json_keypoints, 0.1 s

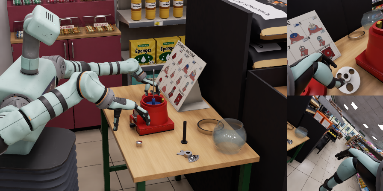R 469 -306 411, 19 12 -97, 96 16 21, 81, tips 13 -10 103, 18 89 104, 3 90 105. L 491 614 70, 10 -37 -92, -97 -26 0, 24, tips 13 -14 104, 13 -65 105, 5 -36 62. Base. Camera 590 -1439 1037, -7 90 -42, 100 7 0
{"right": {"points": [445.8, -320.9, 527.8, 420.4, -314.0, 400.4, 517.5, -298.1, 421.6], "thumb": [12.7, -10.5, 103.3], "index": [17.8, 89.1, 104.2], "middle": [3.4, 89.7, 105.2]}, "left": {"points": [478.6, 658.4, 180.8, 469.8, 608.5, 69.8, 511.9, 619.8, 70.0], "thumb": [12.9, -14.1, 104.3], "index": [13.0, -64.5, 105.1], "middle": [5.1, -36.1, 62.0]}, "base": [0.0, 0.0, 0.000]}

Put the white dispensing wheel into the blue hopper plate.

{"right": {"points": [445.6, -321.2, 527.8, 420.2, -314.1, 400.4, 517.2, -298.3, 421.6], "thumb": [12.6, -10.3, 103.3], "index": [17.8, 89.0, 104.3], "middle": [3.4, 89.6, 105.3]}, "left": {"points": [478.8, 656.9, 176.4, 470.4, 608.1, 64.9, 512.2, 620.1, 65.0], "thumb": [13.2, -14.3, 104.2], "index": [13.1, -64.7, 105.1], "middle": [5.1, -36.1, 62.2]}, "base": [0.0, -0.3, -0.001]}
